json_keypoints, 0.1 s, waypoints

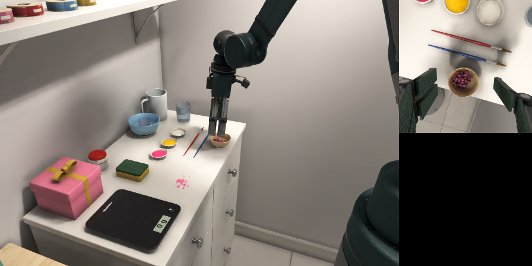R 598 -380 893, 6 1 -100, 27 -96 0, 116. Camera 279 616 1441, 32 -81 -49, -93 -37 0
{"arm": {"points": [590.0, -381.3, 1012.5, 579.1, -313.8, 892.6, 616.1, -445.2, 893.0]}}

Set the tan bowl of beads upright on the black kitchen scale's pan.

{"arm": {"points": [581.3, -379.9, 1010.1, 563.8, -314.1, 890.0, 599.7, -445.7, 890.1]}}
